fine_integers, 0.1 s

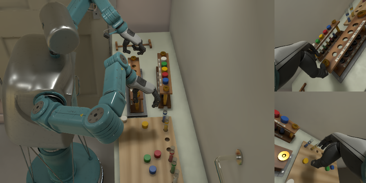R 472 -152 167, 3 -1 -100, 95 -31 3, 58, tips 15 11 125, 21 84 126, 4 83 126. L 451 190 138, 3 -1 -100, -95 31 -3, 19, tips 18 -23 106, 17 -71 107, 6 -43 74. Base. Camera 367 -965 1066, 6 70 -72, 100 -8 0
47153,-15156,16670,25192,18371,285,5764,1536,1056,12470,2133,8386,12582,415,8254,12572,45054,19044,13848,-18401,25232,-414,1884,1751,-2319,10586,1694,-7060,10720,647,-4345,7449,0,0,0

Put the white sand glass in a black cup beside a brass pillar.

48615,-20393,16570,25238,18405,182,3889,1536,2056,12470,2133,7286,12582,415,6954,12572,45028,19054,13856,-18401,25228,-407,1856,1807,-2322,10594,1697,-7068,10715,649,-4347,7462,-8,10,0
